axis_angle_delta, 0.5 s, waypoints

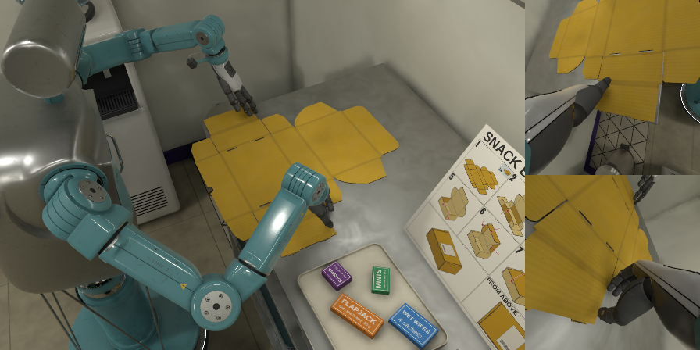R 581 -271 871, 31 -26 -91, 32 93 -16, 35, tips 15 22 124, 21 72 125, 4 72 125. L 485 234 889, -36 29 -89, -69 55 46, 28, tips 56 -104 74, 26 -140 101, 4 -153 102. Base. Camera 247 -903 1788, 19 65 -73, 93 -37 -8

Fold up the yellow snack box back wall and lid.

right position: -4.4 0.9 -0.7; rotation: -0.47 0.88 0.06 1.4; gripper: 3.7; thumb: 0.0 0.0 0.0; index: 0.3 0.5 0.1; middle: 0.0 0.1 -0.1
left position: -2.8 1.0 -0.1; rotation: 0.32 0.92 -0.22 1.0; gripper: 2.6; thumb: 0.0 0.0 0.0; index: 0.1 -0.3 -0.4; middle: 0.0 0.3 0.4
base: 0.1 0.0 0.0
